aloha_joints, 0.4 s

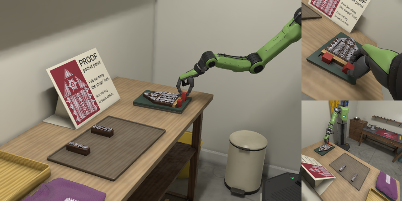R joints 27 26 76 -74 46, 605 -428 61, 7 3 -100, 63 -77 2, 16, tips 14 31 124, 24 62 125, 6 62 125, -10 43 56. Torso joints 703. Base. Camera 1802 1213 854, -48 -79 -39, -86 50 3
[0.473, 0.457, 1.329, -1.295, 0.807, 0.17, 0.014, 0.031, 0.124, 0.024, 0.062, 0.125, 0.006, 0.062, 0.125, -0.010, 0.043, 0.056, 0.703, 0.000, 0.000, 0.000]

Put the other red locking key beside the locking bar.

[0.466, 0.457, 1.322, -1.280, 0.810, 0.01, 0.016, 0.055, 0.115, 0.022, 0.052, 0.122, 0.005, 0.049, 0.119, -0.010, 0.042, 0.057, 0.703, 0.000, 0.000, 0.000]
